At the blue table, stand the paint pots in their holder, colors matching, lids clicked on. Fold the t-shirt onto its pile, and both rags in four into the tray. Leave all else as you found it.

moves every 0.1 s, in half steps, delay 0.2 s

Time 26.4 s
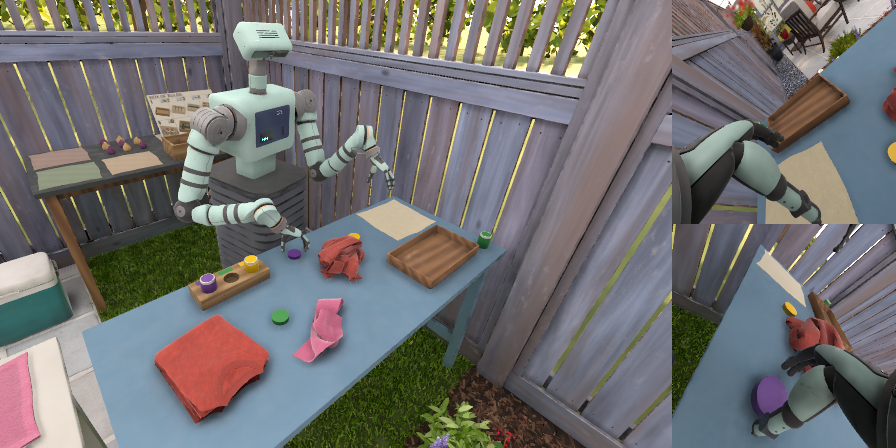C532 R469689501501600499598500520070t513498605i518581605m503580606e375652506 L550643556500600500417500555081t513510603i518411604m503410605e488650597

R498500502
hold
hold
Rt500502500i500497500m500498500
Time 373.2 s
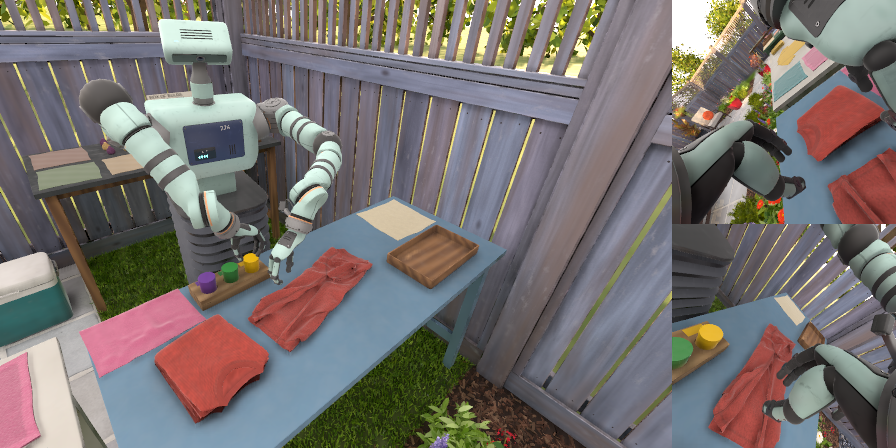C532 R448637424499600500573501568031t513518605i518561605m503561605e384543428 L474636406500600500548500587031t513483604i518439606m504439605e497586497

R498524502e495536485 L498526502e504556497
R498538500e497548482 L498538502e507568495
R500546500e499552482 L500546500500500502500e507568495
R500548502502500500500e501554482 L500548502e507568495
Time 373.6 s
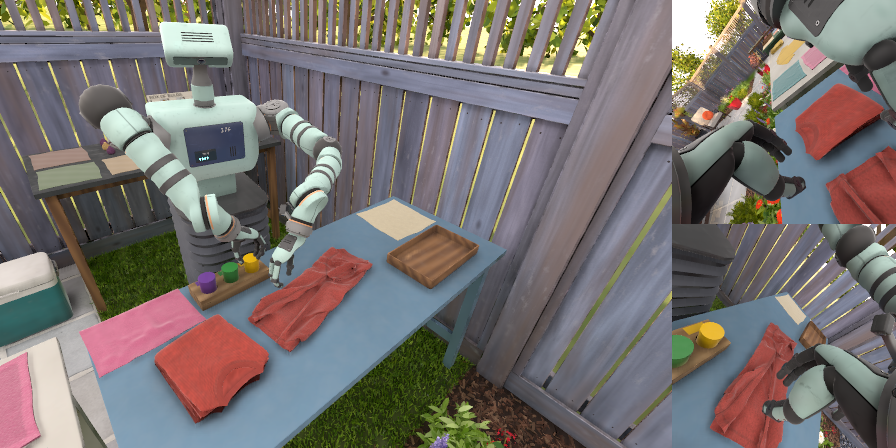C532 R448640425499600500573501568031t513518605i518561605m503561605e383547426 L474640406500600500548500587031t513483604i518439606m504439605e497592497

R500542502e501548484 L498542502500500500500e509560494
R498536502e502544486 L499536504e511554494
R499532504e502540486 L499532504e511552494
R498534502e502540488 L498532502e511550492
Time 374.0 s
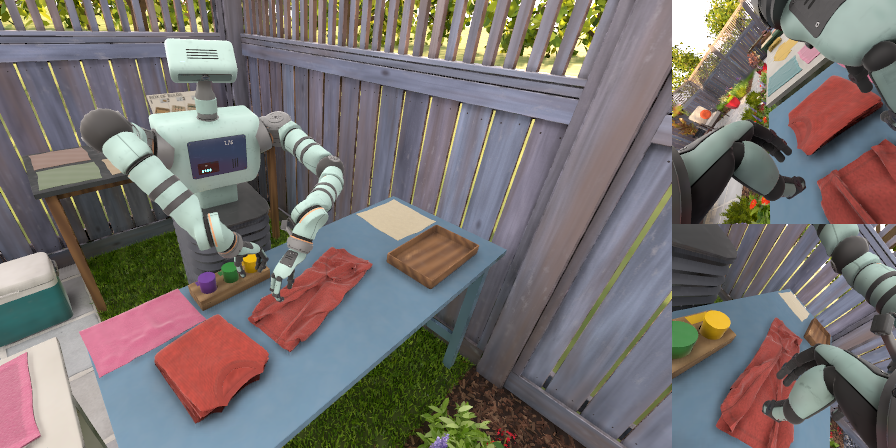C532 R449651424499600501573500568031t513518605i518561605m503561605e383557422 L474651405499600501548500587031t513483604i518439606m504439605e500606497

R498538502500500502500e504542485 L498536502e511552492
R500534500e502542486 L500534502e513552492
R500534502e502542486 L500536502e513552492
R498534502e502540486 L498536502e513552492
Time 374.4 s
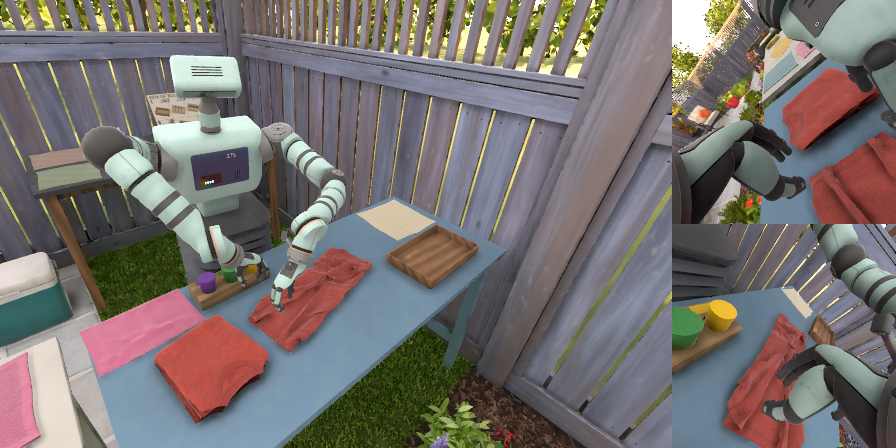C532 R448660424499600501573500568031t513518605i518561605m503561605e383566419 L474660406499600501548500587031t513483604i518439606m504439605e503617496

R498534502e502540486 L498532502e513550492
R498530502e502538488 L499528504e515548491
R499530504e500538486 L499530504e515550491
R499526504498500498500e500536488 L498526502e514548489
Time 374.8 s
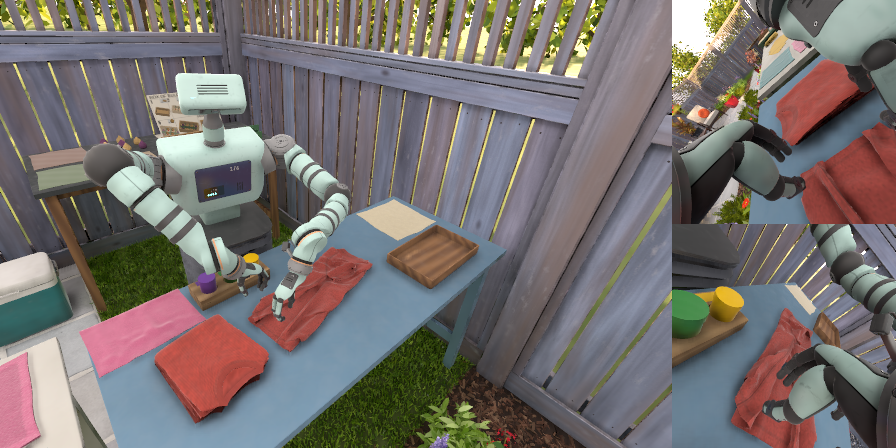C532 R448668424499600501573501568031t513518605i518561605m503561605e382574416 L474668405499600500548500588031t513483604i518439606m504439605e507628495

R498516502e497526492 L498514502e516540489
R498502502e497514496 L499498504498500498500e509522492
R498494502
hold
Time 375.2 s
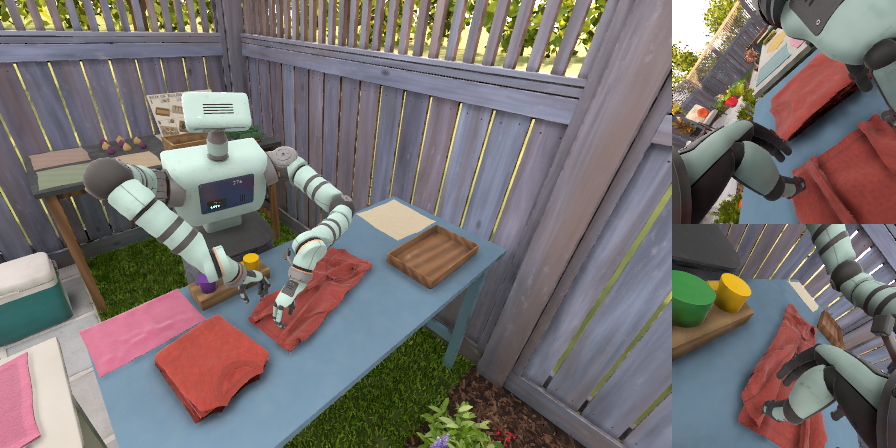C532 R448675424499600500573501568031t513518605i518561605m503561605e381580414 L474674406499600500548500588031t513483604i518439606m504439605e511638494

hold
hold
R502508500500496500500 L502508498502502500500
R504514499500494500500 L506514497502506500500
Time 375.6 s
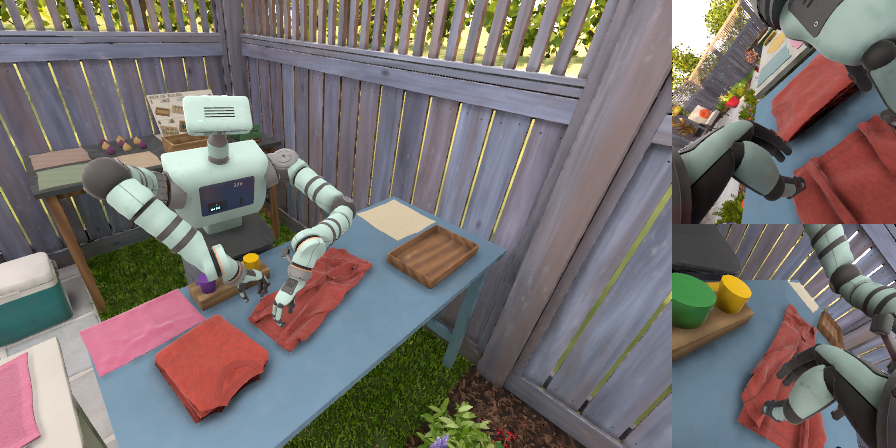C532 R448674425500600500573501568031t513518605i518561605m503561605e380580414 L474673406500600499548500588031t513483604i518439606m504439605e512639494

R506522499500488500500 L509526494500510500500
R508532499500484500500 L511536492500514502500
R510540498500482500500 L513542492500516502500
R508542497500482498500 L511544494500516500500
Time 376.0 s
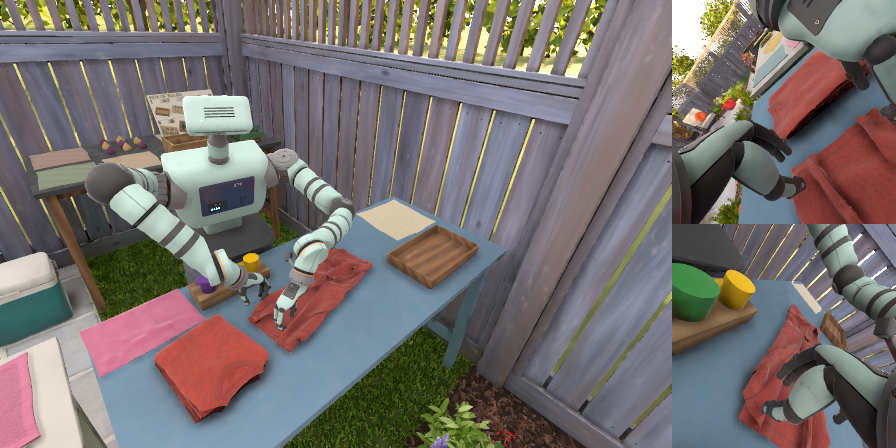C532 R449677424499600500569501572031t513518605i518561605m503561605e383583413 L475677405500600500552500585031t513483604i518439606m504439605e510640493

R506542499 L508544497
R502540502500496500500 L502540500
R498530502 L500530502
R498518502 L499518504
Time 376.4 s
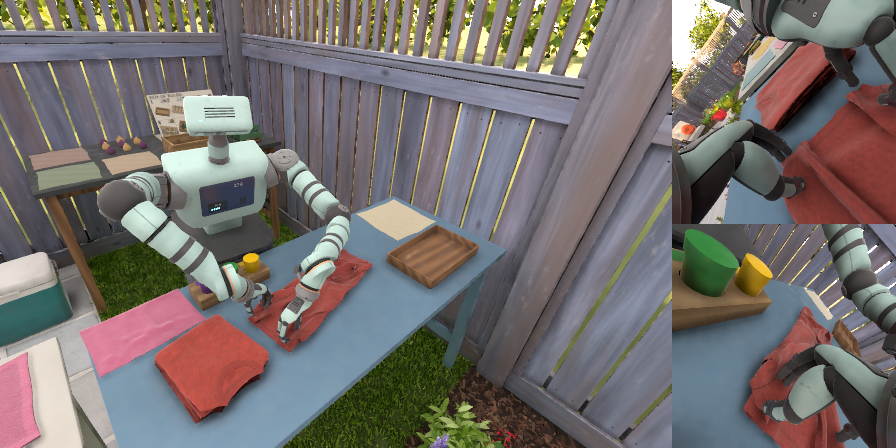C532 R451687423500600500561500579031t513518605i518561605m503561605e387591411 L477687403500600501561500580031t513483604i518439606m504439605e507646492

R498508502 L498506502
Rm500501500
hold
L500504502
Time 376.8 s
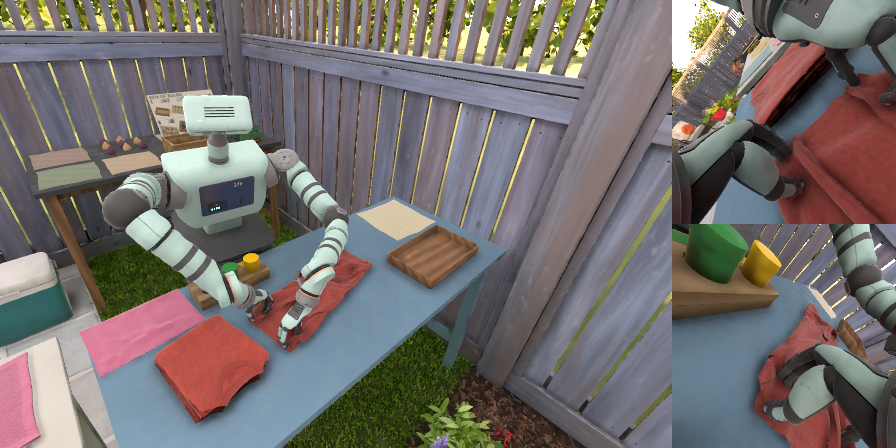C532 R451691423500600500560500580031t513517605i518561605m503561605e389595410 L478691403500600500560500580031t512483604i518439606m504439605e506648492

Li500499499m500499500
Rt500503500i500499500m500499500 Lt501498500i500503499m500502500
Rt500505500i500496500m500496500 Lt500495500i500505500m500505500
Rt500505500 Li500504500
Rt500505500i500496500m500496500 Li500504500m500505500
Rt500505500i500496500m500496501 Lt500496500i500505500m500505500
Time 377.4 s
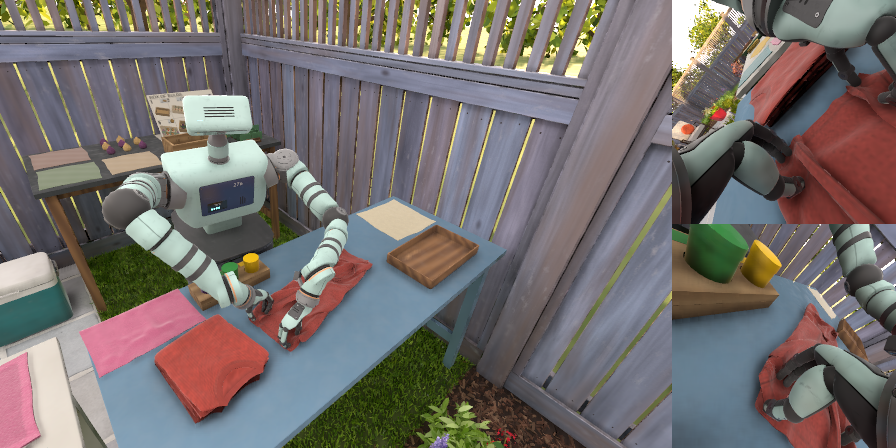C532 R451691423500600500560500580027t513520605i517559605m503559605e389595410 L478691403500600500560500580028t512482604i518442605m504442605e506648492

Rt500505500i500496500m500496501 Lt501495500m500505500
Rt500505500i500496500m500496500 Li500504500m500505500
Rt500505500i500495500m500495500 Lt500494500i500505500m500505500
Rt500505500i500495500m500495500 Lt500499500i500505500m500505500
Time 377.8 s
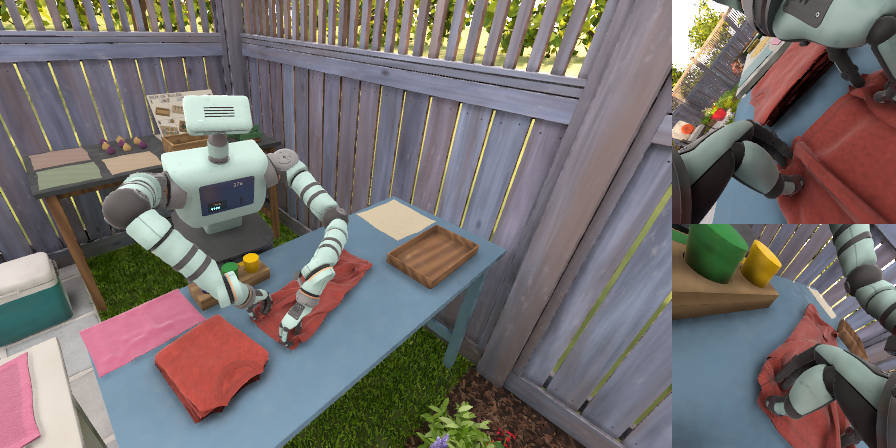C532 R451691424500600500560500580018t513524605i517555605m503555605e389595410 L478691403500600501560500580021t512480605i518446605m504447605e506648492

Rt500506500i500495500m500495500 Li500505500m500505500
Rt500506500i500495500m500495500 Li500506500m500505500
Rt500507500i500494500m500495500 Li500506500m500505500
Rt500507499i500494500m500495500 Li500507500m500505500
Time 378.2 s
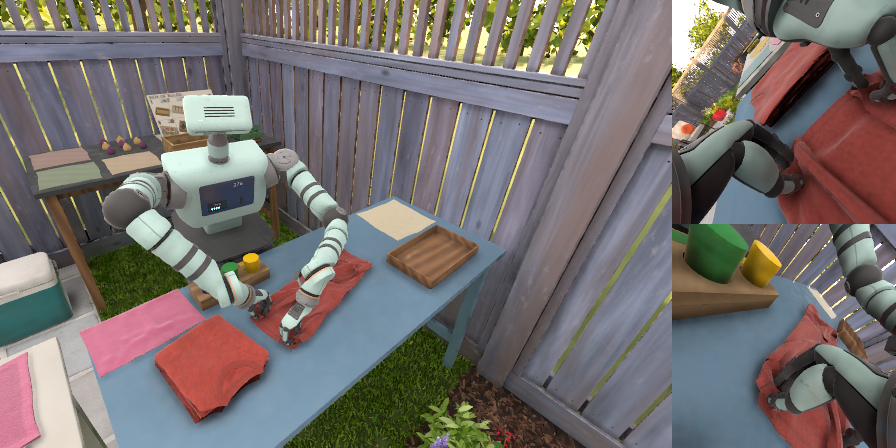C532 R451691424500600500560500580009t512529605i517551606m503550605e389595410 L478691403500600501560500580016t512480605i518450606m504453605e506648492

Rt500508500i500493500m500495500 Li500508499m500506500
Rt501508499i500493499m500494500 Li500507498m500506500
Ri500497499m500494500 Lt501492499m500502499
Rt501510497i500494498m501497499 Lt502481495i499509496m500505496
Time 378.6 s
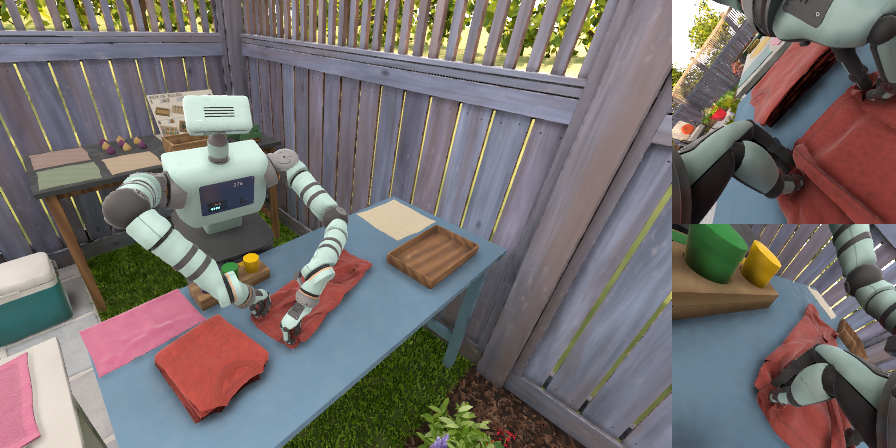C532 R451691424500600500560500580001t512533606i518546606m503546606e389595410 L478691403500600500560500580010t512480605i518457606m503458606e506648492

Rt502522493i499487495m501494497 Lt503471491i498512494m501508495
Rt504532487i498481492m501491495 Lt503470489i498513493
Rt504536483i497479490m501490494 Lm501508496
Lt503471488i497515492m501508496
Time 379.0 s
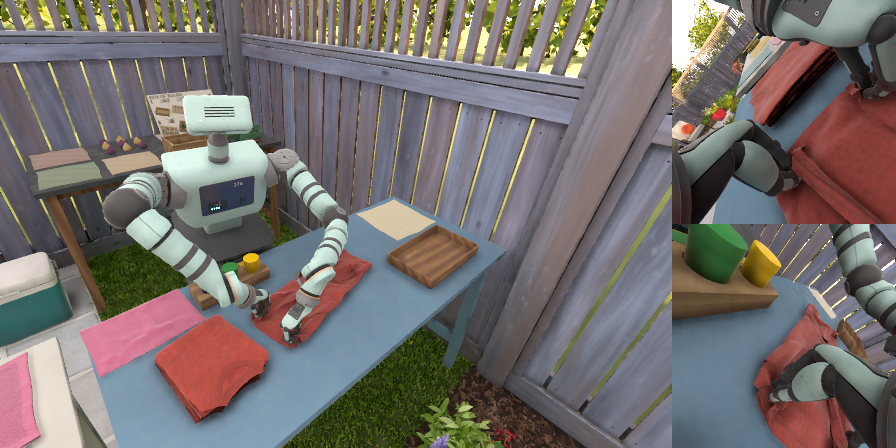C532 R451691424500600500560500580000t512533606i518543606m504544606e389595410 L478691403500600501560500580000t512475604i518464603m504462604e506648492

Li498516491m501509496
Ri497484492m498490495
Lt503471488i497516491
hold
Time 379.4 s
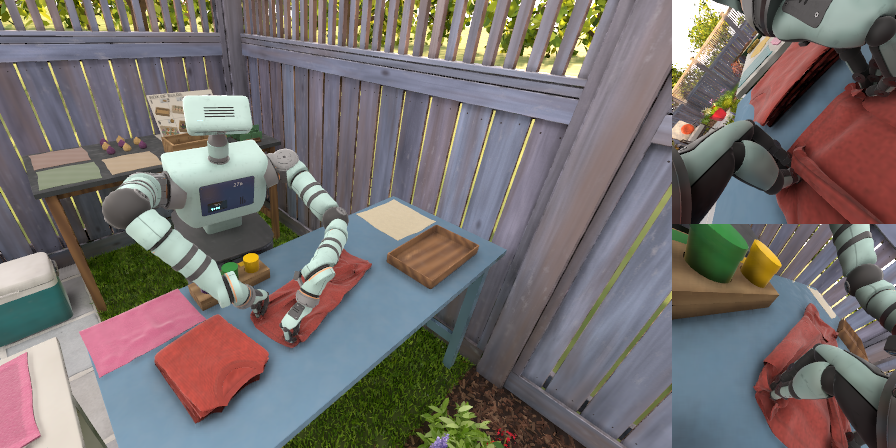C532 R451691423500600500560500580000t512535606i518539605m507545605e389595410 L478691403500600501560500580000t513474604i518462604m503463604e506648492

hold
Lt503471488
R500496502 L501498504
R503490504 L501490506
R505478507500502500500 L504480510
R506466513 L506466513t503471487
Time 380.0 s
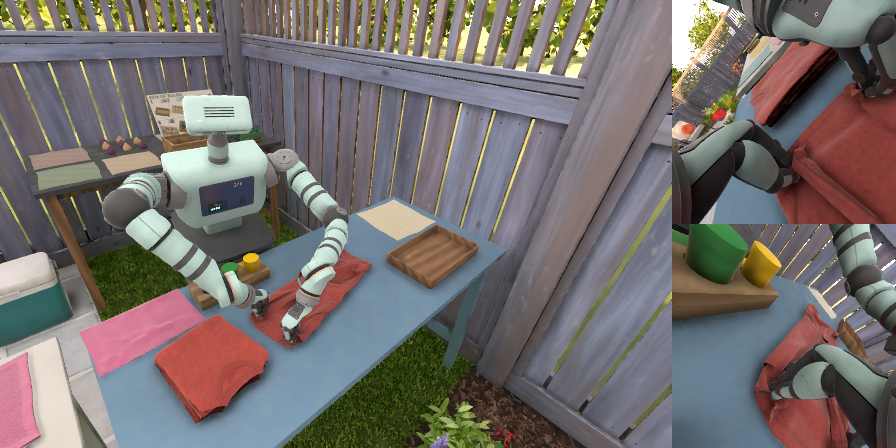C532 R451691424500600500560500580000t511535606i518539604m506545605e389595410 L478691403500600501560500580000t513473605i518462604m503463605e506648492

R507462517 L509460517
R509460519 L509460519
R510462521 L512462520
R512466520 L512464520
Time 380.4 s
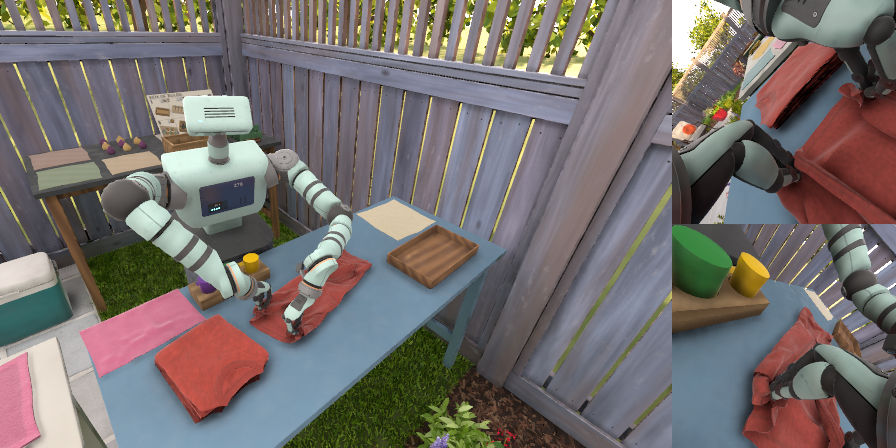C532 R453684426500600500561500579000t511535606i518539604m506545605e389590412 L479684406500600500560500580000t513473605i518462604m503463605e509645494

R512466520 L510466521
R511468518 L512468520
R507476515 L509476515
R504484510 L504484510
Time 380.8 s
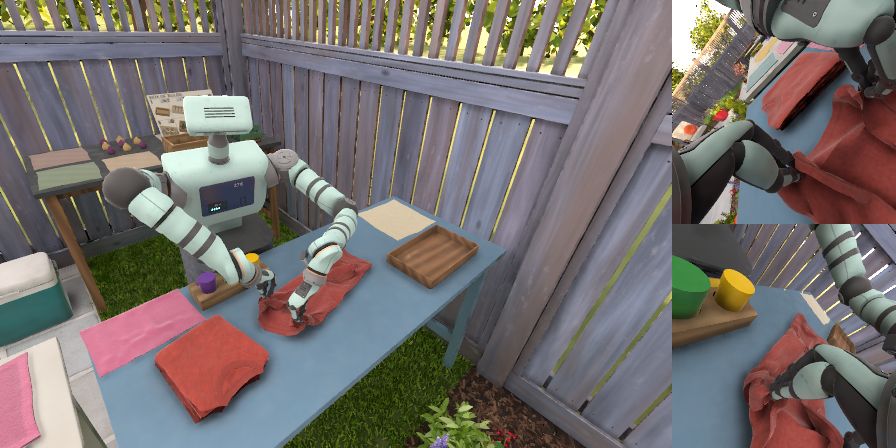C532 R456677430500600500561500579000t511535605i518539604m506545605e389585415 L482677410500600500560500580000t513473605i518462604m503463605e514642497

R501492504
hold
hold
L498496502
hold
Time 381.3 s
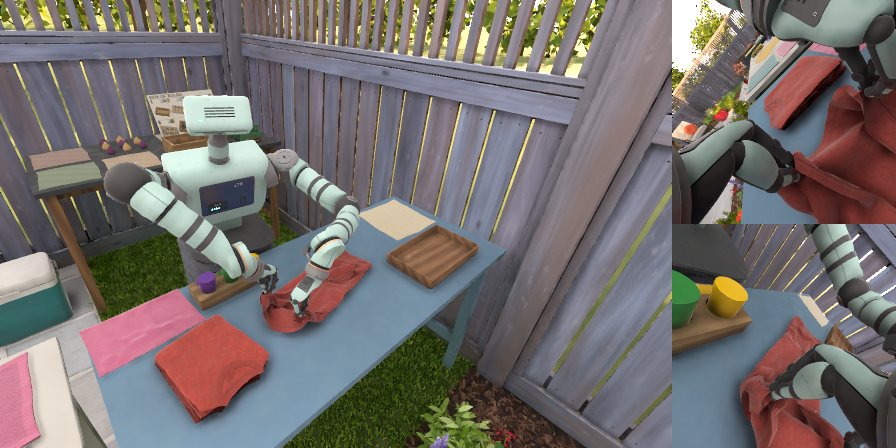C532 R457674431500600500561500579000t511535605i518539604m506545605e390582416 L483675411500600500560500580000t513473605i518462604m503463605e515640499

R498496502 L500496502
R497492507 L505492503
R496488511 L509488505
R495480517500498498500 L517478505498498500500
R492472524 L523470506
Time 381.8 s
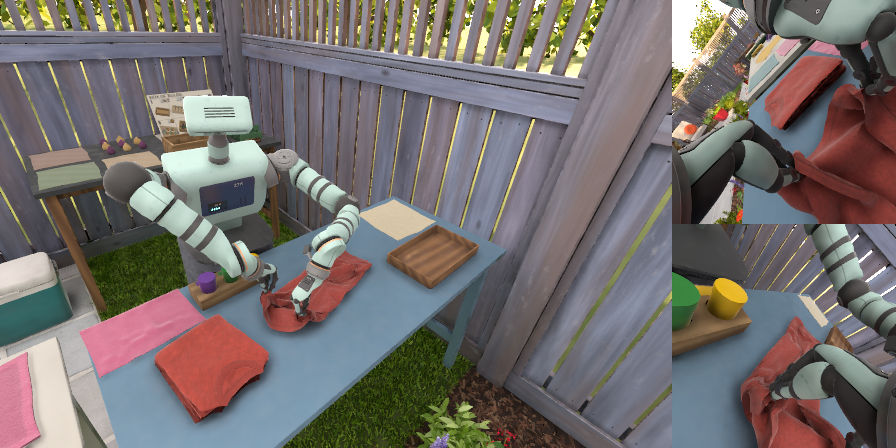C532 R456673432500600500561500579000t511536605i518539604m506545605e389582416 L484674411500600500560500580000t513473605i518462604m503463605e516640499

R492468528500498500500 L528466509500496498500
R493468530 L530466511
R499468533496498503500 L529468515496496503500
R506468534495498505500 L528468522493498505500
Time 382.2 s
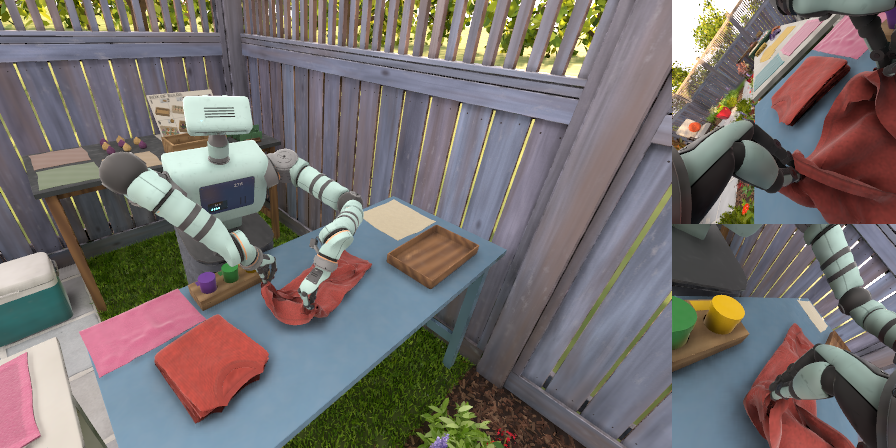C532 R455668437500600500560500580000t511536605i518539604m506545605e388578418 L490668413500600500559500581000t513473605i518462604m503463605e518637501

R510468535493498505500 L529470526493498505500
R512472533493498505500 L525472526493498505500
R508478525495498505500 L517478519494498503500
R505486515496498503500 L510484511496500503500
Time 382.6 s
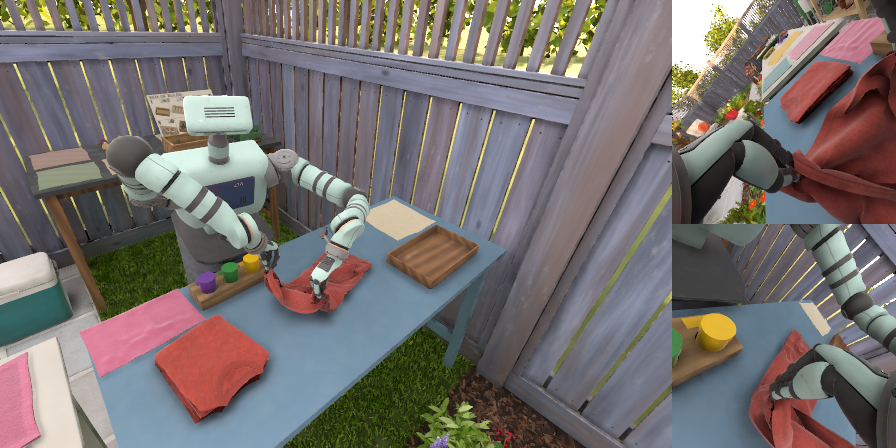C532 R457662444497600495558506581000t511536605i518539604m506545605e390571425 L496662417497600495557506582000t513473605i518462604m503463605e522635506

R499492508 L503492504
L498496502
hold
hold
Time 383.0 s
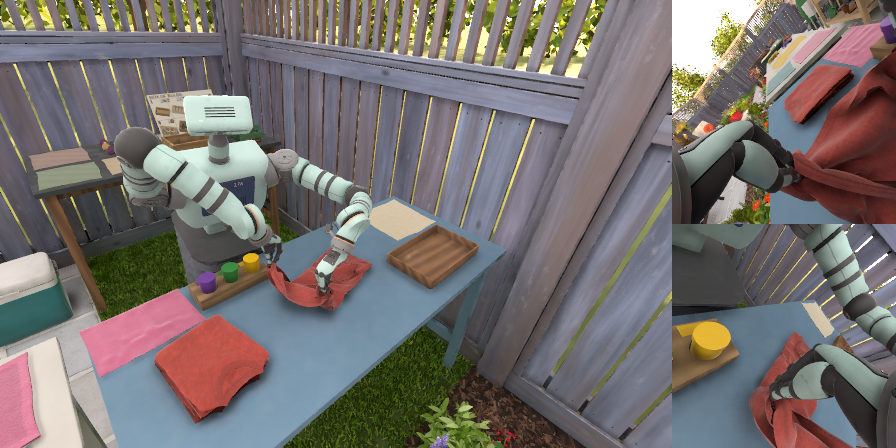C532 R458659447495600493557508581000t511536605i518539604m505545606e392567429 L498659419495600493557509582000t513473605i518462604m503463605e524635510

hold
hold
hold
L496496501
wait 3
B499503500
B495513500
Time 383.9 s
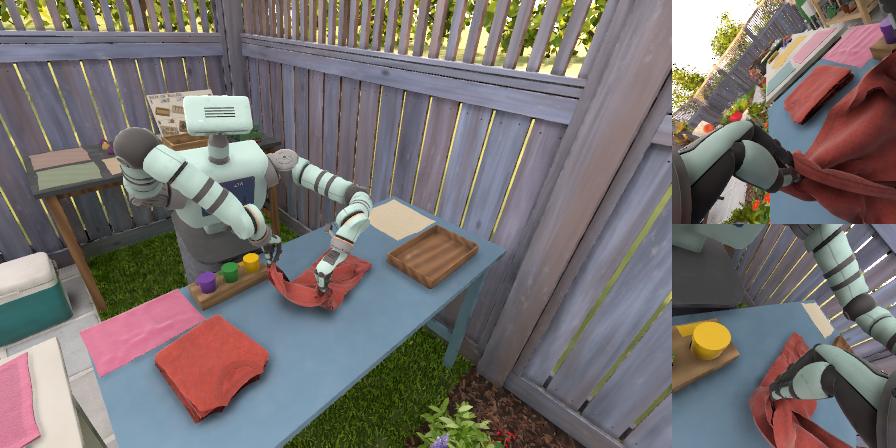C532 R458659447495600493557508581000t511536605i518539604m505545606e392567429 L498659419495600493557509582000t513473605i518462604m503463605e524635510

B490527500
B486539500
B482548500
B480553500
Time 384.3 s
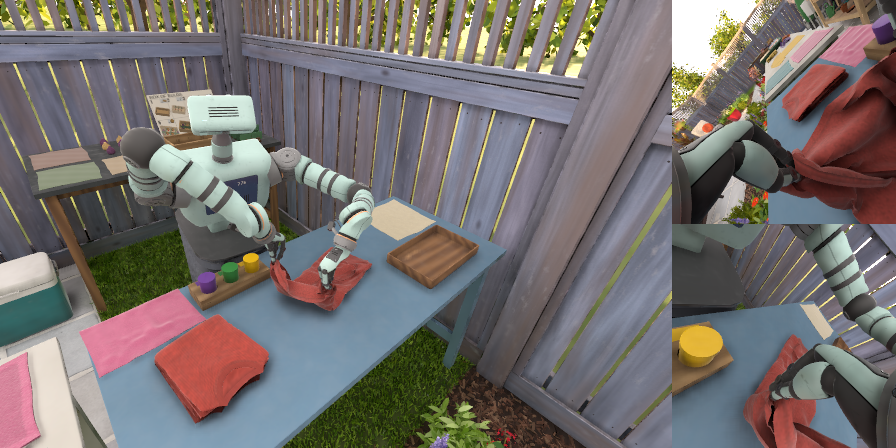C532 R462659453496600494557507582000t511536605i518539604m505545606e395567434 L502659425496600493557508582000t513473605i518462604m503463605e527635515

L498498500 B480554500
B481551500
B484543500
R495498497 B488532500
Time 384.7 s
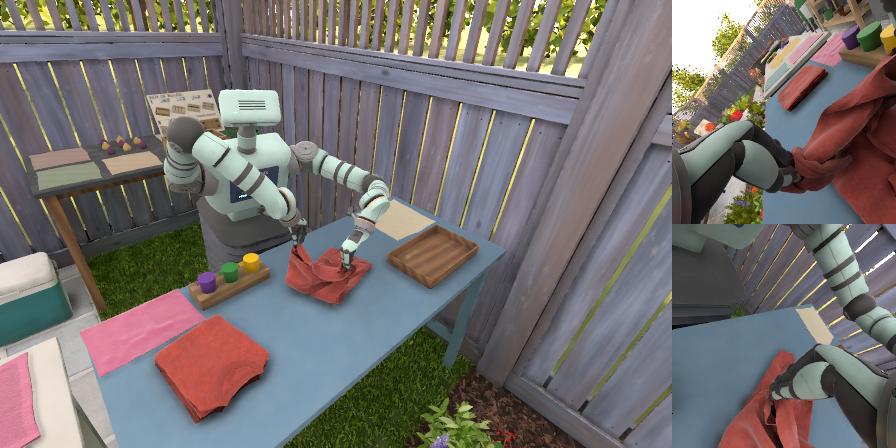C532 R477659474495600493557509581000t511536605i518539604m505545606e409567454 L517659446495600492557509582000t513473605i518462604m503463605e541635535

B493519501
hold
hold
hold
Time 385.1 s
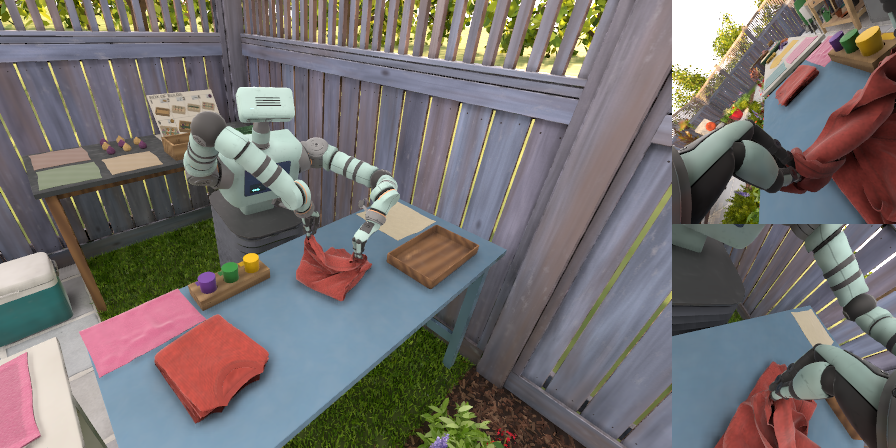C532 R485659485495600493557509582000t511536605i518539604m505545606e418567466 L525659457495600492556509582000t513473605i518462604m503463605e549635547

hold
hold
R501496506
hold
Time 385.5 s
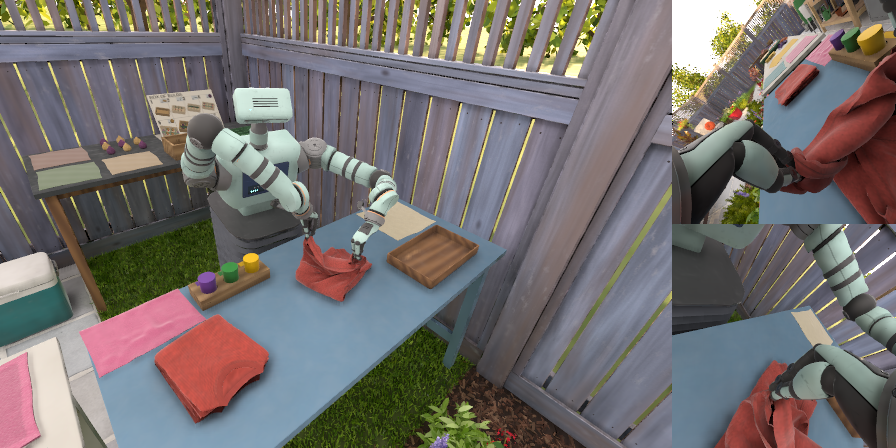C532 R484659484496600493557508582000t511536605i518539604m505545606e418567467 L524659456495600493556509582000t513473605i518462604m503463605e550635548

hold
hold
hold
hold
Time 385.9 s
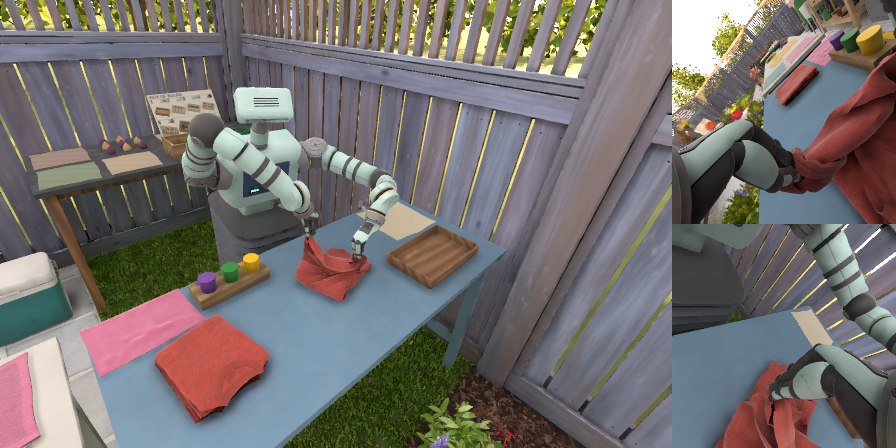C532 R484659484495600493557508582000t511536605i518539604m505545606e418567467 L524659456495600493556509582000t513473605i518462604m503463605e550635548

hold
hold
Re497514484
Re486530464
Re480540453
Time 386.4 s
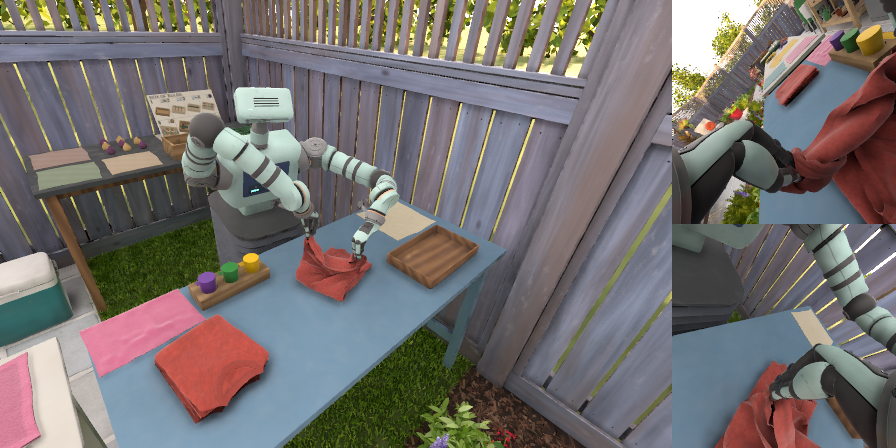C532 R484659484495600493557508582000t511536605i518539604m505545606e418567467 L524659457495600493556509582000t513473605i518462604m503463605e550635548

Re480548451
Re480554451
Re482560452
R498498502e485552462 L499496504
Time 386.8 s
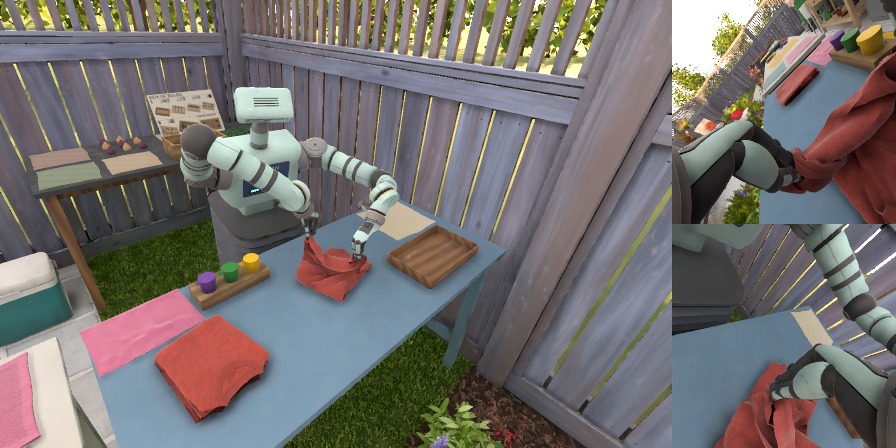C532 R484659484495600493557508582000t511536605i518539604m505545606e414574458 L524659456495600493556509582000t513473605i518462604m503463605e550635548

R501502506496500503500e503534481 L501502508498500500500
R506508511493500505500 L504508513494500503500
R513518518489500508500 L510516523493500505500
R520524523485500509500 L516524532491500508500
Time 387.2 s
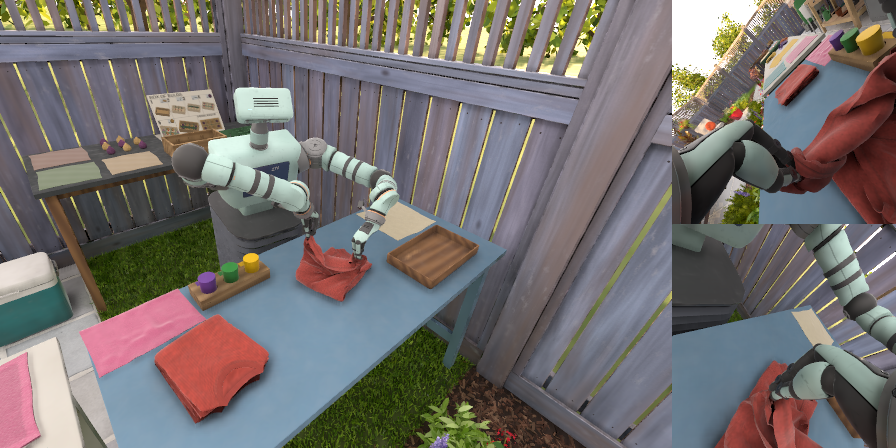C532 R484660485495600492557510581000t511536605i518539604m505545606e411583451 L524660457495600492556509582000t513473605i518462604m503463605e550636549

R523528527482500511500 L518528535487500508500
R521530527482500513500 L518530534487500508500
R518532525482500513500 L516532532487500508500
R518534521482500511500 L511534531487500508500
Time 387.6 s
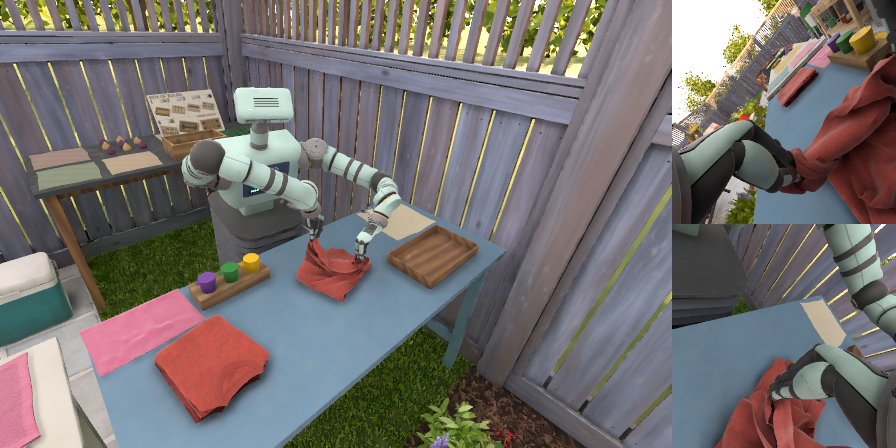C532 R488665488487597482556522580000t511536605i518539604m506545606e422581458 L528665463490598485556518581000t513473605i518462604m503463605e552642558

R517536519480500512500 L509536529488500510500
R515536518480500512500 L508538525488500510500
R513536518482500511500 L506536523487500508500
R513532516486500511500 L504532522489500506500
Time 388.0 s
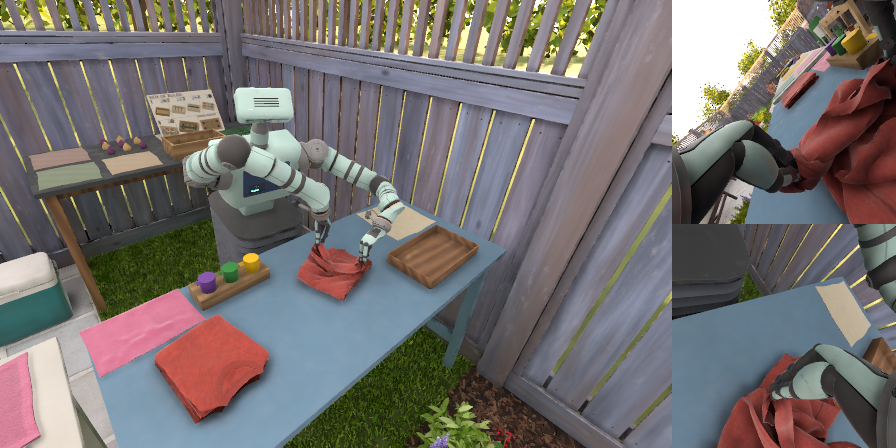C532 R492673493477592468553539575000t511536605i518539604m506545606e436581468 L531673469483595475554530579000t513472604i518462604m503463605e552651568

R508522511489500508500 L503522516493500505500
R503512506492500503500 L502512510494500503500
R498504502 L499504504
L496498501500500500500
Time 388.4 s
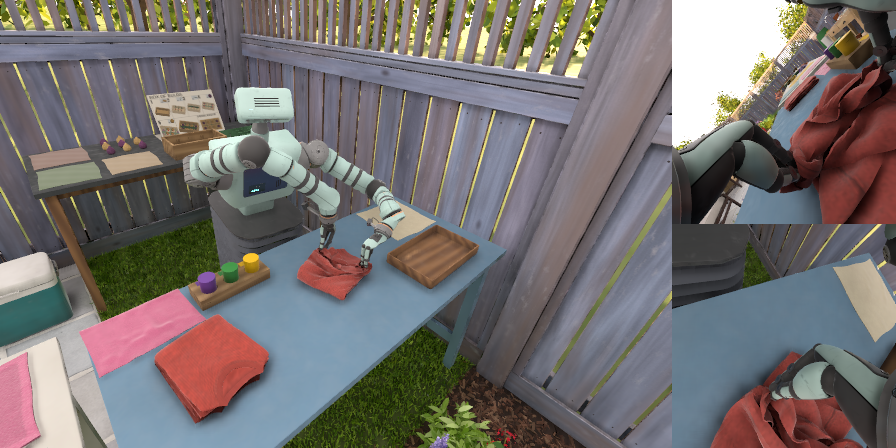C532 R495680496470586458549552570000t511536605i518539604m506545606e445585478 L532680473478592467552539576000t513472604i518462604m503463605e550659575

hold
hold
hold
R496490499502500498500 L496490499502500498500
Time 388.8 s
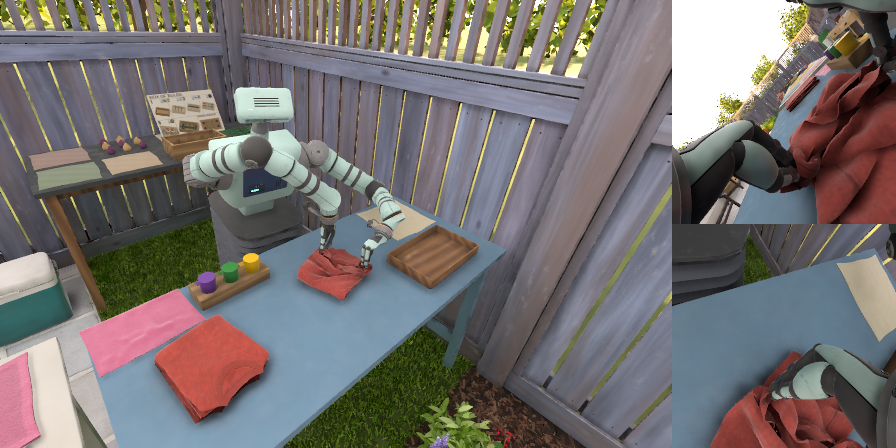C532 R496681496470585457549553569000t511536605i518539604m506545606e446585479 L532681473477591466552541575000t513472604i518461604m503463605e549660576

R493480495507500495500 L493480493506500497500
R488468490514500489500 L490466488511500494500
R483456485518500487500 L487456482514500489500
R481450481522500484500 L484450478516500487500
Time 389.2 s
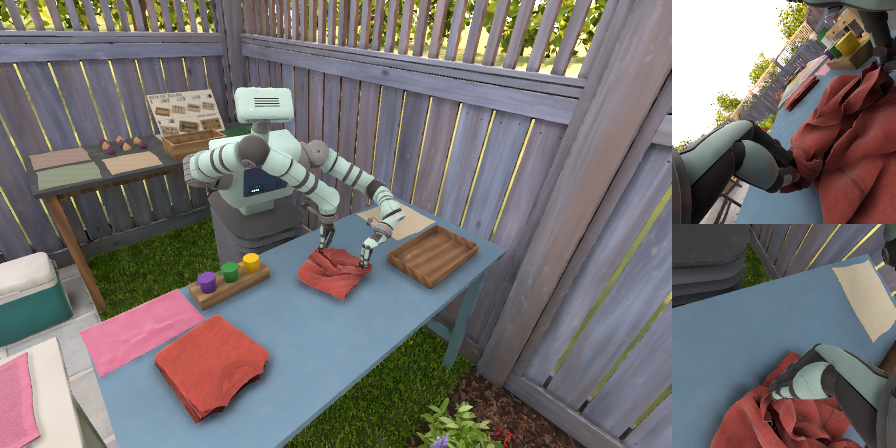C532 R495679495472587460550549571000t511536605i518539604m506545606e444584477 L532679472479593469552538577000t513472604i518462604m503463605e550658575

R481448481524502484500 L484448476516500489500
R482450477524502484500 L482450475516500489500
R482454475522500486500 L477452473516500489500
R479458471520500486500 L473456470516500489500
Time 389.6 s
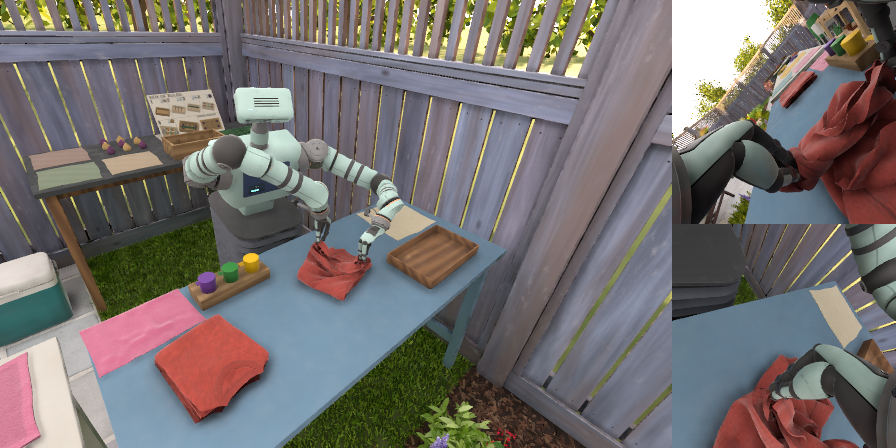C532 R492669492483595476556530578000t511536605i518538604m506545606e431581465 L529669468487597481555523580000t513472604i518462604m503463605e553648566

R477460469520500486500 L470458468514500489500
R477464469520500486500 L471460470514500487500
R479466471518500487500 L473464472514500489500
R485474480513500492500 L480472479511500492500
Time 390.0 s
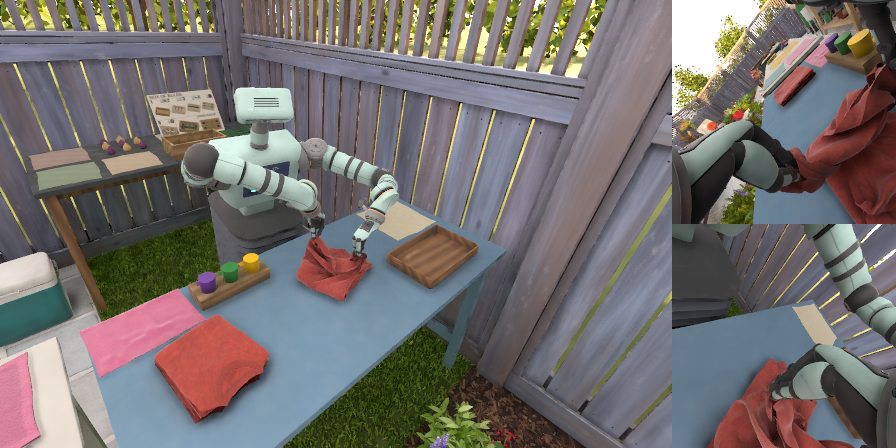C532 R488660485494599491558511581000t511536605i518538604m505545606e417583454 L524660461495600493556509582000t513472605i518462604m503463605e552637554

R490482488507500495500 L486480488505500495500
R495490497504500497500 L493490497502500498500
L498494500
hold
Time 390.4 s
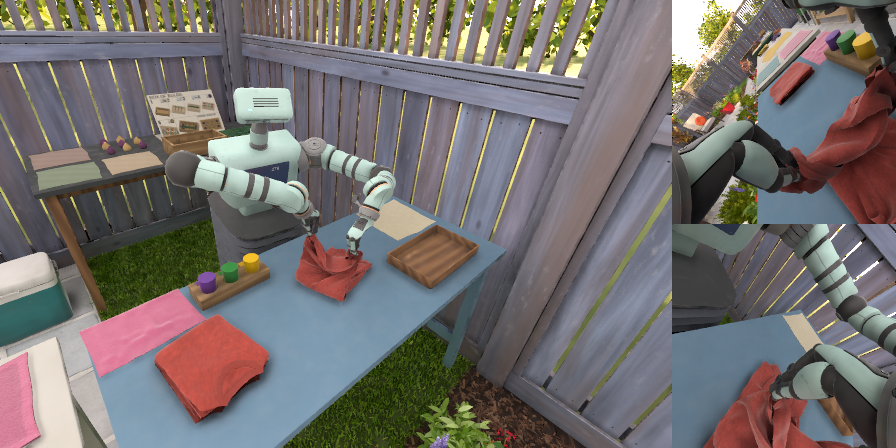C532 R486656481500600499558501581000t511536605i518538604m505545606e407587448 L520656457500600500556500583000t513472605i518462604m503463605e549630545

hold
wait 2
B502495500
B506485500
R495498497 B511471501
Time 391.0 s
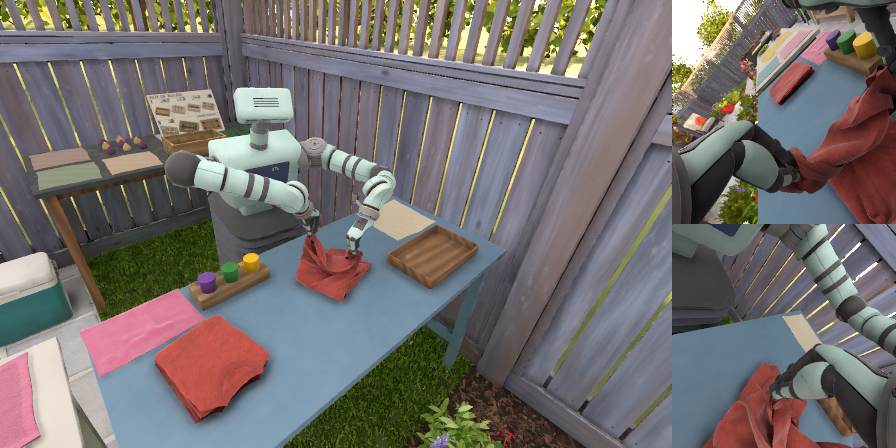C532 R486655481500600499558500581000t511536605i518538604m505545606e407587448 L521655457500600500557500582000t513472605i518462604m503463605e549630544

B515459501
B518450500
B520446500
B520446500
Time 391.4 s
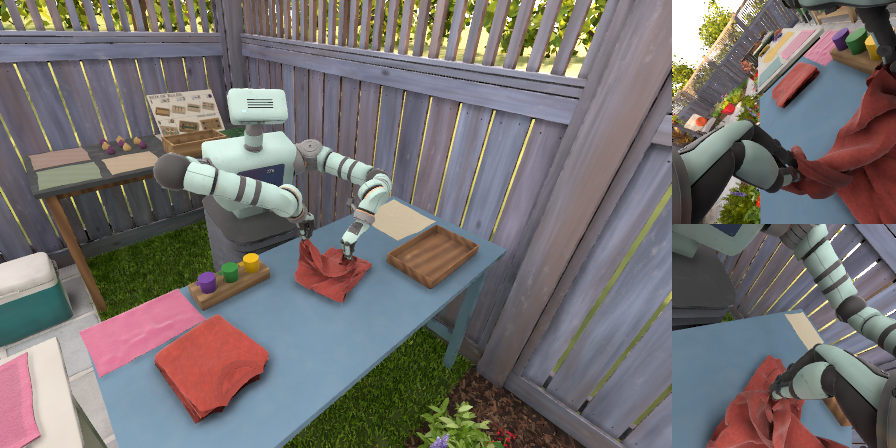C532 R480655472500600499558501581000t511536605i518538604m505545606e400587438 L515655448500600499556501583000t513472605i518462604m503463605e542630534

B519449500
B516456500
B512467500
B508480500
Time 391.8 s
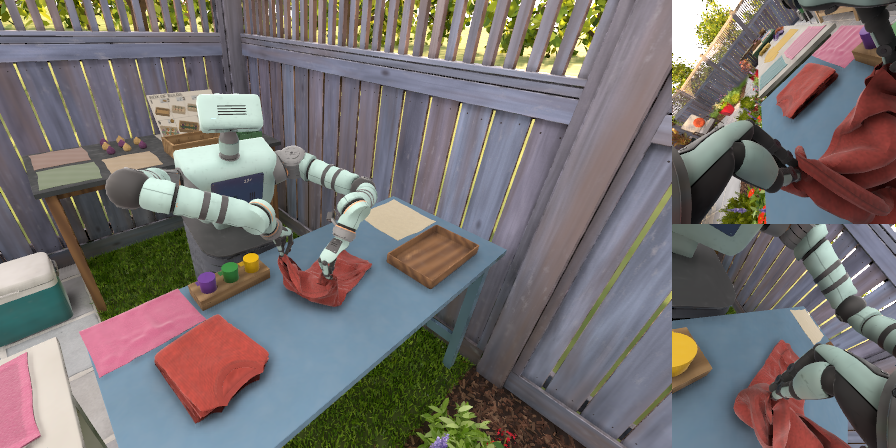C532 R465656451500600500558500581000t511536605i518538604m505545606e386587417 L500656426500600500556500583000t513472605i518462604m503463605e528630514

hold
hold
hold
hold
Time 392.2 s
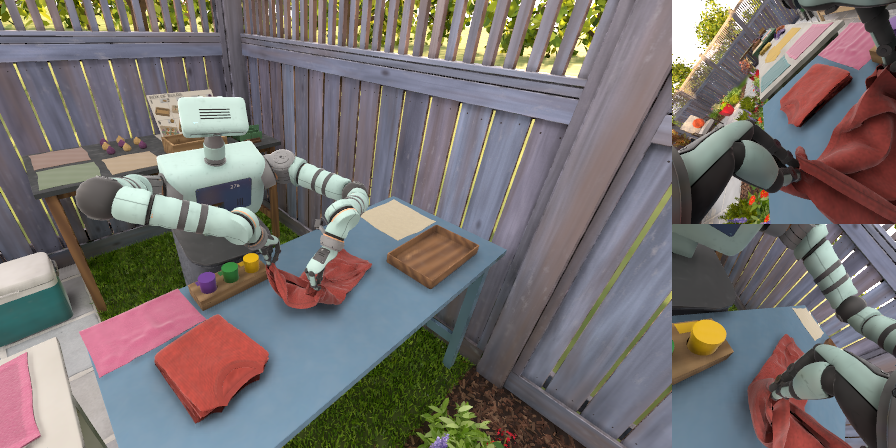C532 R458656441500600500558500581000t511536605i518538604m505545606e380587409 L493656417501600500556500583000t513472605i518462604m503463605e522630506

hold
hold
hold
hold
